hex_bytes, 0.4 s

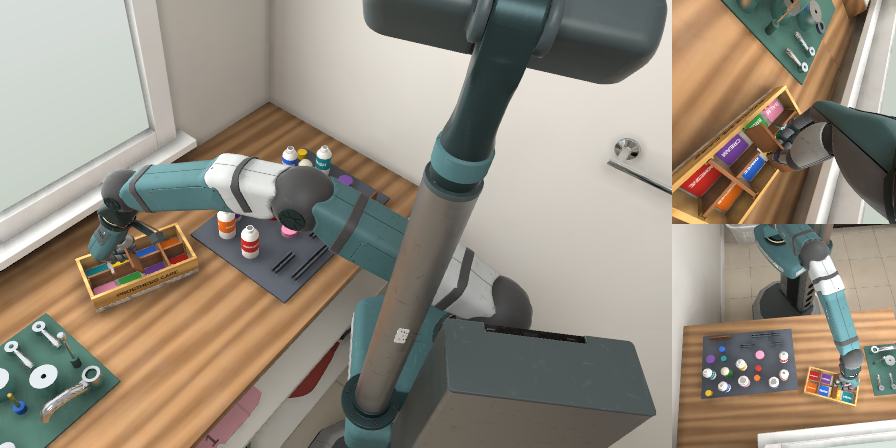R -350 923 699, 16 85 49, -79 41 -45, 2, tips 15 38 125, 24 55 126, 6 56 125. Base. Camera 1013, 8 75 66, 99 -11 0

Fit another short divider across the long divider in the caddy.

8378228627FF7F77F6FEA800800800800800800800800800800800800
